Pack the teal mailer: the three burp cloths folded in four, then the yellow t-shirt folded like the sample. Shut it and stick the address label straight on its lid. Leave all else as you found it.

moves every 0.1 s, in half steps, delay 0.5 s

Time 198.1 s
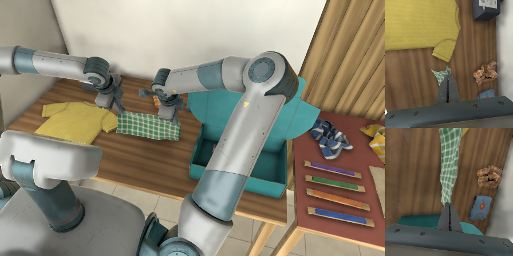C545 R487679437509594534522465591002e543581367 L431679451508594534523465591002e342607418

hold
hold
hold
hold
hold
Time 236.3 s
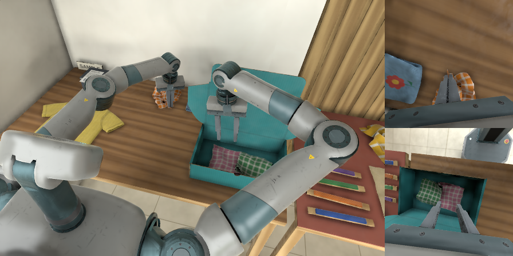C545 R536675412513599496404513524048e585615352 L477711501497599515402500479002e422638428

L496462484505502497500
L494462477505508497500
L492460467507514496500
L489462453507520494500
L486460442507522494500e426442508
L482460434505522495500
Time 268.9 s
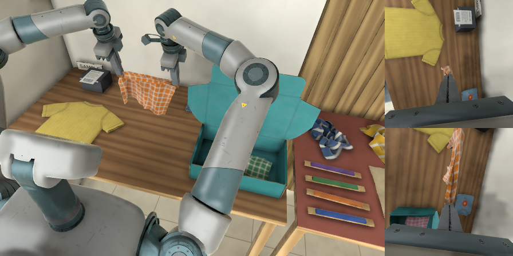C545 R487647459506597525524474594002e541591379 L430646472506597526523474594002e352595416

hold
hold
hold
hold
hold
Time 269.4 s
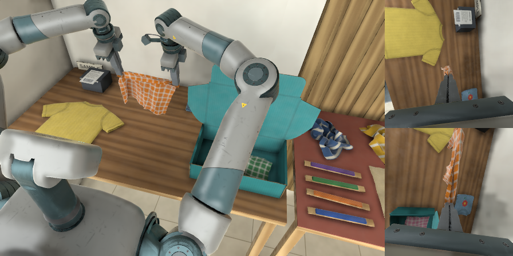C545 R487647459506597525524474594002e541591379 L430646472506597526523474594002e352595416

hold
hold
hold
hold
hold
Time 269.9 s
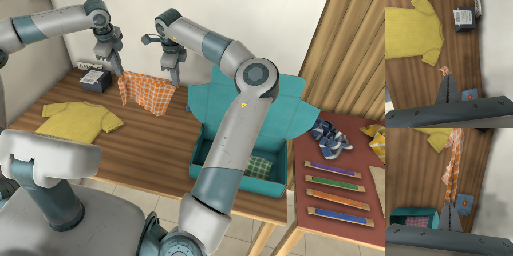C545 R487647459506597525524474594002e541591379 L430646472506597526523474594002e352595416

hold
hold
hold
hold
hold
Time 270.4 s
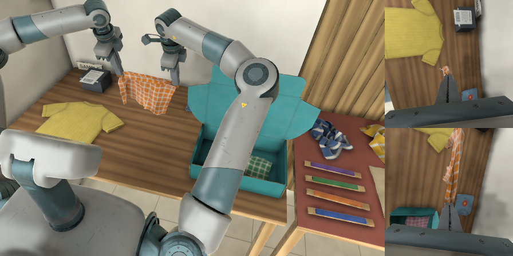C545 R487647459506597525524474594002e541591379 L430646472506597526523474594002e352595416

hold
hold
hold
hold
L501512498
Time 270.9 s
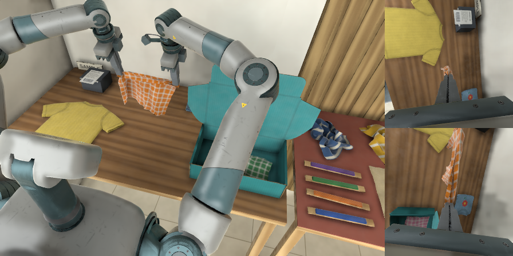C545 R487647459506597525524474594002e541591379 L430646472506597526523474594002e352595416

L503524497
R501500496501500498500 L505534497
L507538496
L507538496
L507534496
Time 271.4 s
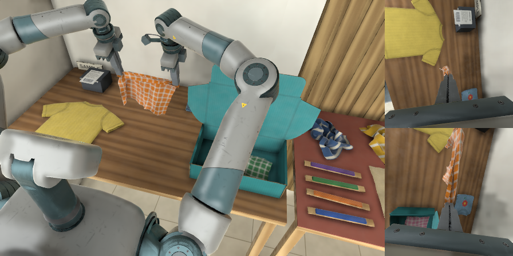C545 R487647459506597525524474594002e541591379 L430646472506596526523474594002e352595416

L505524497
hold
hold
hold
hold
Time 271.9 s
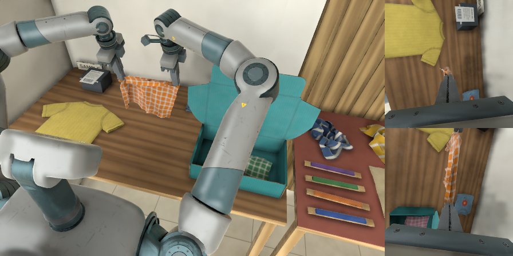C545 R487647458507596526523474594002e540591379 L431654472506596526523474594002e351598418

hold
hold
hold
hold
hold
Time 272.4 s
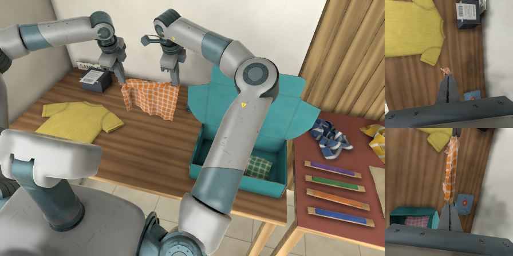C545 R487647458507596526523474594002e540591379 L432656472506597526523474594002e351599418

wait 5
R501518496 L501520496500502498500e501508504
R501540494500498500500 L503544495
R500556492 L502558493
R502554489 L502558489
R501548479498500500500 L502548481
R503540468 L503540470
R502534456 L502534458
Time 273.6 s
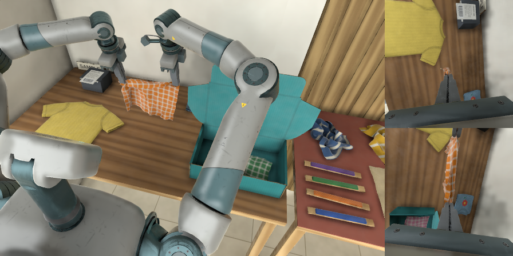C545 R487649458507596526523474594002e541592379 L432658472506597525523474594002e351600418

R502534450 L503532452e492504500
R501534446 L500532451498500500500
R499538447498500500500 L501532452
R498540449e518506491 L497536453496500501500
R496542450496500501500e517508494 L497538455496500501500
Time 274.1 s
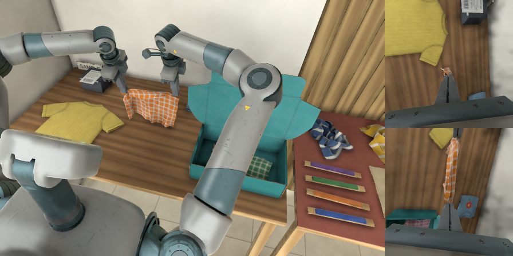C545 R487660454506597525523474594002e545595379 L432670468507596525523474594002e348604420

R494542450e515508494 L495538456496500501500
R495542448496500501500e516512496 L495536456496500501500
R496544450496500501500 L495536454
R495544448496500501500 L497536455496502501500
R493544448496500501500 L495536456496500501500
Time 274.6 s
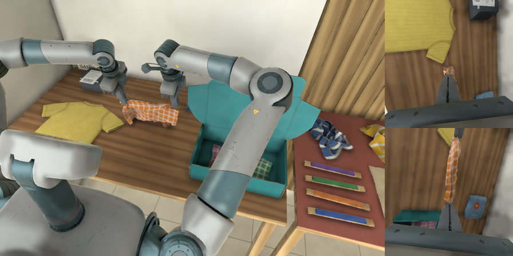C545 R487668444506597524523475594002e551596376 L432676459507597524523475594002e346605419

R493544448494500501500 L495536456494500501500
R493544448494500501500 L495534456494500501500
R493544448494500501500 L495534456494500501500e501510506
R493544448494500501500 L494534458494500501500e499508504
R493546448494500501500 L494534458494500501500
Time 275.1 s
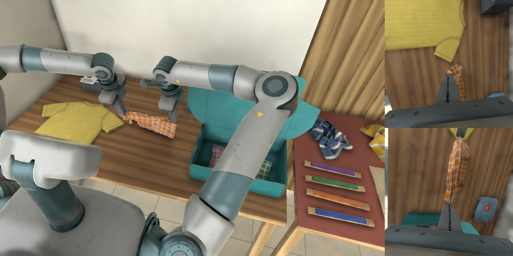C545 R486678433506597522523477595002e554598375 L431685450506597522524477595002e344608420

R493546448492500502500 L494534458492500502500
R493544448 L494532458
R492542450494500501500e504516507 L494530460494502501500
R492538450494500501500e501512506 L494528460494500501500
R491536449492500502500e502514508 L494526458492500502500
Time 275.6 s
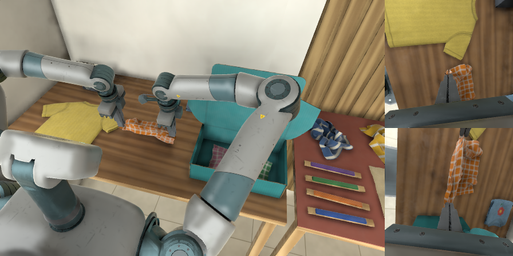C545 R484687424505598518523481595002e556601376 L430692442505598518524481595002e344609421

R491534449490500502500e504520509 L494524458490500502500
R491534449488500503500e504520509 L494522458488500503500
R492532450486500503500e504520509 L494522460486500503500
R493528456486500503500 L496520466486500503500
R496526466488500503500 L496520474488500503500
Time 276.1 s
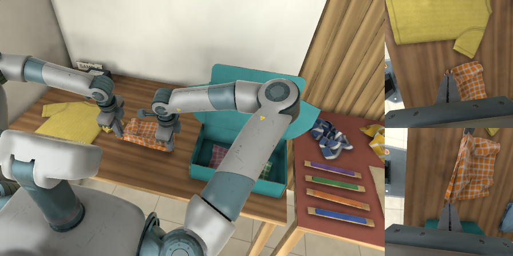C545 R483696413504599514523485596002e557604377 L429699434504599514524485596002e344612422

R499526478490500502500 L498520484490500502500
R500526490492500502500 L498522492492500502500
R501524496494500501500 L500522498494500501500
R500522500494500501500 L500520500494502501500
R500516500 L500514500
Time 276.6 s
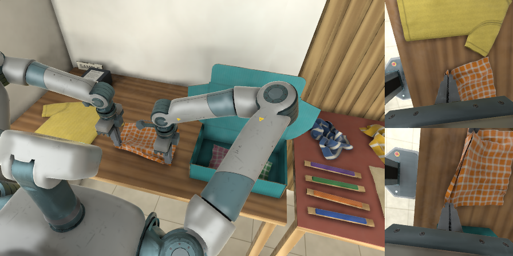C545 R481703404502600506524494597002e557608379 L428704426502600505524494597002e345615423

hold
hold
hold
R501500498 L500500498
R501506498 L500504498
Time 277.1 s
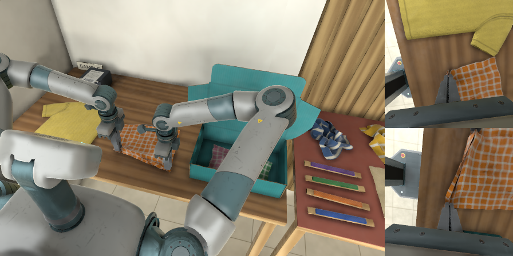C545 R481709402500600500524500597002e558612381 L428709425501600500525500597002e346618425

R501512498 L500508498
R501514498
L500500498
R501504498
R501500496500500498510 L500500498500498502510
R501500494500500498506 L499502494500498502509
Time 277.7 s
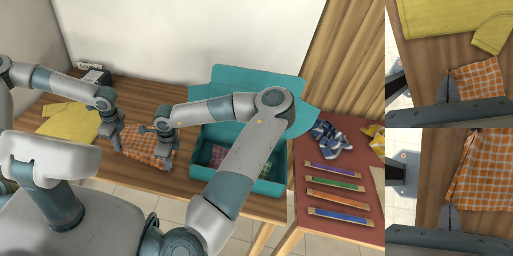C545 R481710402500600500524500597002e558613381 L428710425501600499525500597002e346619425

R498500490500498500509 L499500488502500500511
R498498490 L498498482502500500500
R497498488500500500507 L497498480500500500510
R497498488 L495498481
R497498488500500500507 L496498483500500500512
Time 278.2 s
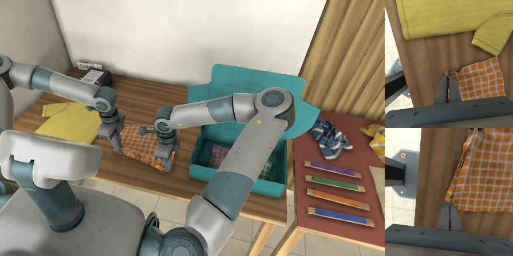C545 R481711402500600500524500597012e558614381 L428711425501600499524500597012e346619425

R497500488 L496500483
R497502488500500500506 L495502481500500500511
R499504488 L497502480
R499504488500500500507 L495504481500500500512
R499506488 L496504483
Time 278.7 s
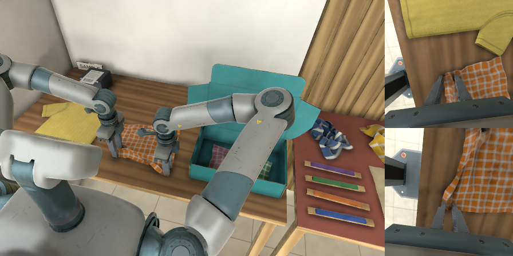C545 R481711400500600500524500597028e557613381 L427711422500600500524500597046e345619425

R499504488500500500507 L496504483500500500511
R497504488 L496504483
R497502486500500500507 L495502481498500500512
R497502486 L495502481
R499504486 L495502481
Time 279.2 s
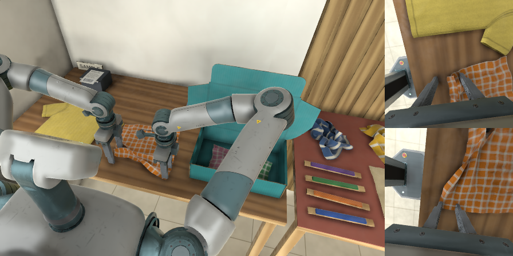C545 R480711398500600500524500597040e557613381 L426711418501600500524500597069e345619425

hold
hold
hold
hold
hold
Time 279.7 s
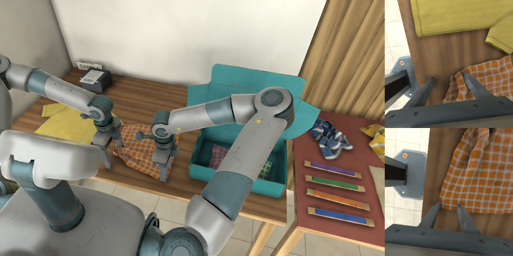C545 R480711396500600500524500597053e557613381 L425711415501600501524499597092e345619424

L500482500498500500497
L500468502
L504460507498500500500
L505466511499500502491
L507478519
L509486529499500502492
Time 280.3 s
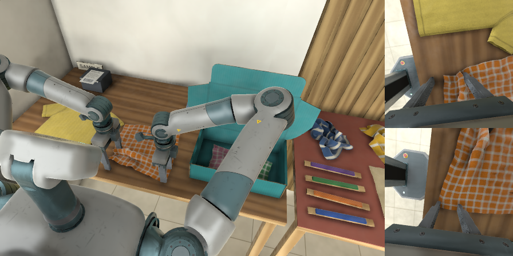C545 R479711396500600500523500597053e557613381 L425711414501600500524500597089e344618424

L510492533500500500500
L511496534
L508504525
L506510517
L504520509
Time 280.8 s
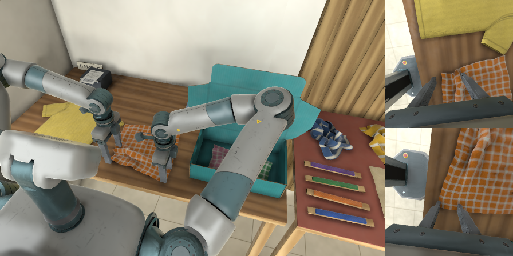C545 R479711396500600500523500597053e557613381 L426705417500600499524501597072e345616423

L503526505500500500497
L502522501e508508506
Le505502503
hold
hold
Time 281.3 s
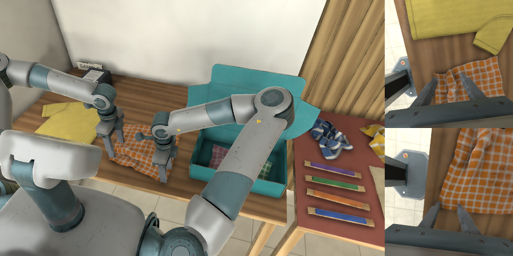C545 R479711396500600500523500597053e557613381 L428706422500600499524501597072e346618424

hold
hold
hold
L500502498
L500510498
L500516498
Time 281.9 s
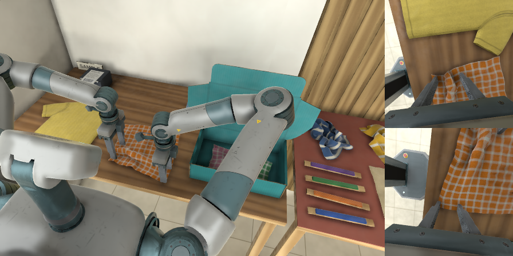C545 R479711396500600500523500597053e557613381 L428709423500600499524501597069e346618425

L500514498
L501510498
hold
L499506496500500500509
L498504492
L497502488498500500517
L497502486
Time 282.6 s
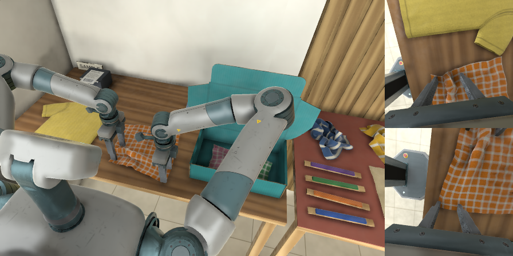C545 R479711396500600500523500597053e557613381 L428711423500600499524501597069e347620426

L497502486498500500508
L496502484
L498502484498500500507
L498502484
L499502486498500500508
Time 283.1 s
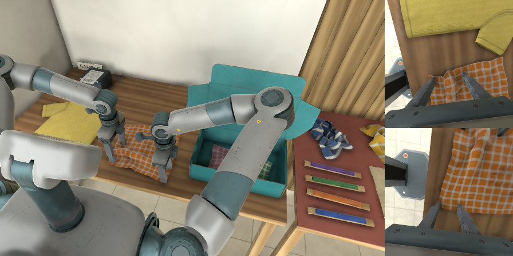C545 R479711395500600500523500597053e557613381 L427711422500600500524500597086e347619425

L497502486
L497502486498500500508
L496502484
L497502486
hold
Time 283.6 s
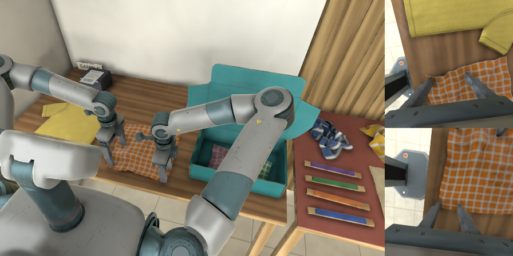C545 R479711395500600500523500597053e557613381 L427711419500600500524500597110e346619425

hold
hold
hold
R500488500 L500488498498498500493
R501474504 L500474500498496500490
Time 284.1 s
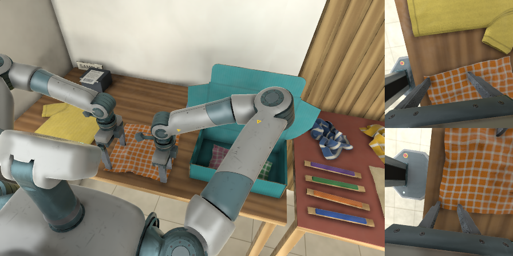C545 R479711395500600500523500597053e557613381 L426711417500600500525500597118e346619425

R502466510 L501466504500496500493
R502470516 L500470508500496500480
R503480530 L500480518500496500500
R508490550500498500497 L501488529500496500484
R511494571 L502494541500496500500
R513496585500496500500e491514513 L502496549500496500484
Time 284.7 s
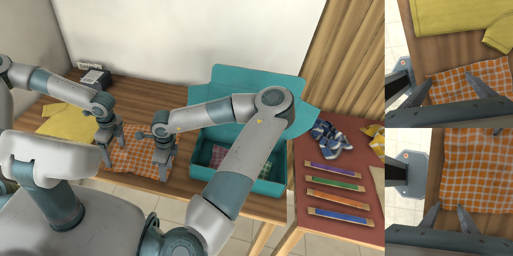C545 R480708396500600500523500597054e558612380 L426708417500600499523501597104e345618424

R511498588500496500500 L502498549500496500500
R511500578 L503498545500496500497
R508504556500496500500 L502502533
R505506538 L502508524502496500497e505504503
R501514522502496500500 L501514514
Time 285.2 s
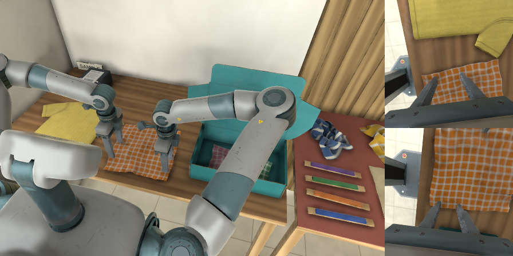C545 R481706408500600500522500597051e558613381 L427706424500600499520501598056e345618424

R501518514 L500518510502496500500
L499514504
R500508502
hold
hold
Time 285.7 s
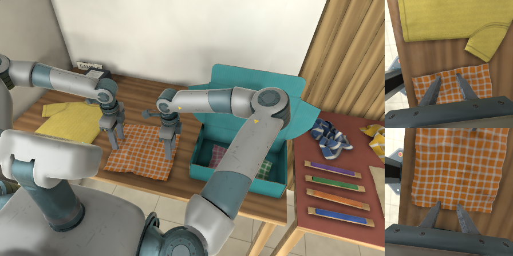C545 R483707420500600499520501598051e556616383 L427707431500600499518501598050e345619425

R500498498
hold
R500504500 L501506498
R500514498 L501516498
R501522498 L501522498
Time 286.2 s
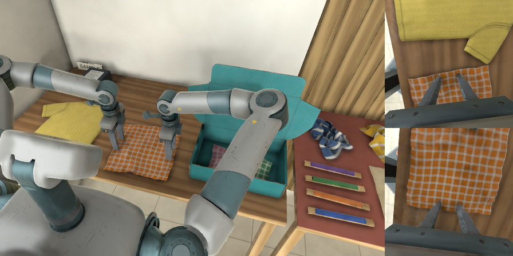C545 R483709421500600499519501598051e555617384 L427709432500600499517501599050e345620425

R501520498 L501518498
R501516498 L500514498
R501514498500500500497 L500512498
L500510498
R501510498 L500508498
R501510498498500500495 L500506498498500500493
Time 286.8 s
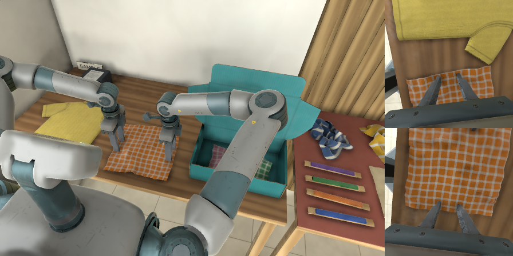C545 R483711421500600500519500598051e555618385 L427711432500600500517500599050e345621426

hold
R501508498500500500497
R501508498500500500490
R501508498500500500495 L500506498498500500493
hold
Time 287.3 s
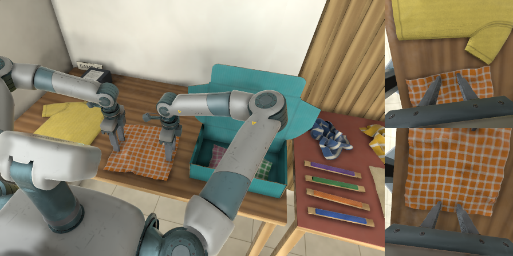C545 R483711421500600500519500598043e555619385 L427711432500600500517500599043e346621426

hold
hold
hold
hold
hold
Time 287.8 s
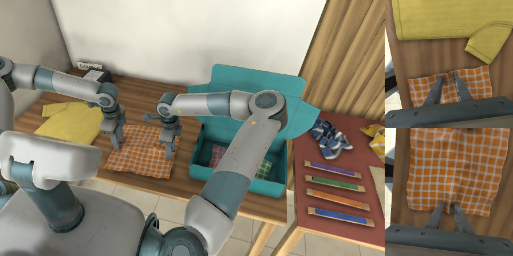C545 R483711421500600500519500598036e555619385 L427711432500600500517500599036e346621426

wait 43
R501508496498500500493 L500508498500500500493
hold
L500506498498500500493
L499506496498500500497
hold
hold
R501508498500500500493 L500506498498500500495
hold
hold
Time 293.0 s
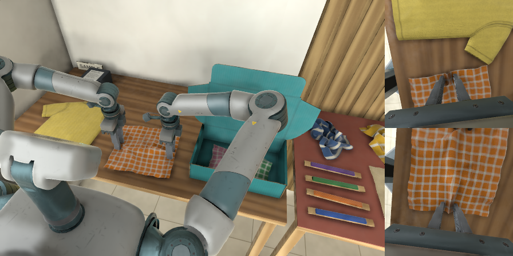C545 R483711421500600500519500598029e555619385 L427711432500600500517500599026e346621426

hold
hold
hold
hold
hold
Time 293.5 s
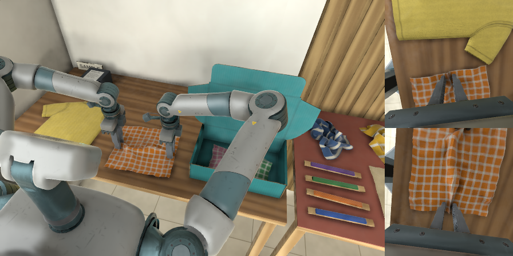C545 R483711421500600500519500598022e555619385 L427711432500600499517501599021e346622426

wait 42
R501508498500500500493 L500508498500500500493
hold
R500508498498500500497 L499506496
hold
hold
hold
R501508496
hold
R501508496500500500503
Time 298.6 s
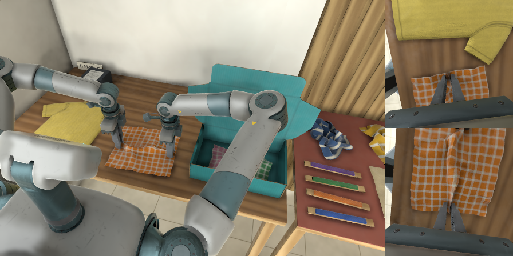C545 R483711421500600500519500598012e555619385 L427711432500600500517500599015e346621426

hold
R501508498500500500497
hold
hold
hold
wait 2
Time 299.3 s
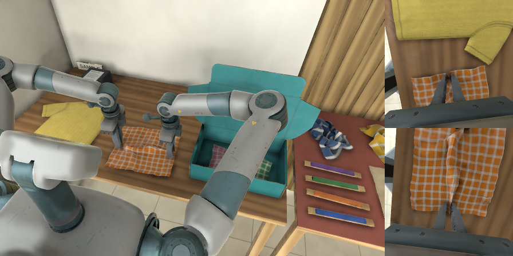C545 R483711421500600500519500598014e555619385 L427711432500600500517500599015e346621426

R500508498500500500503
L499508496
hold
R501508496498500500497 L499506496
hold
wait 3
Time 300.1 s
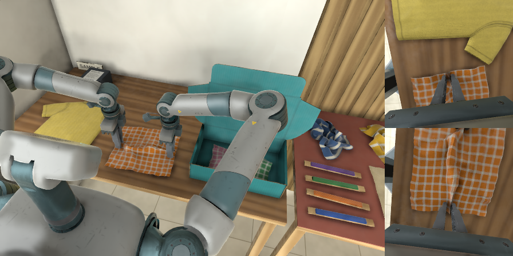C545 R483711421500600500519500598015e555619385 L427711432500600500517500599015e346621426

hold
R501508498500500500503
hold
R501508498500500500497
hold
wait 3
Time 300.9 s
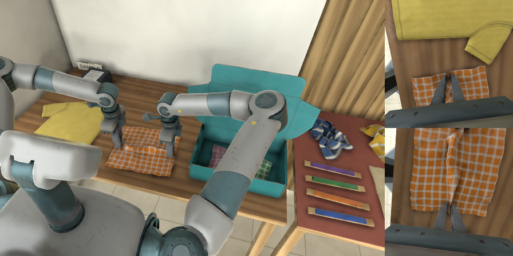C545 R483711421500600500519500598015e555619385 L427711432500600500517500599015e346621426

hold
R501508498498500500503
hold
R501508496500500500497
L500508498
hold
L499506496
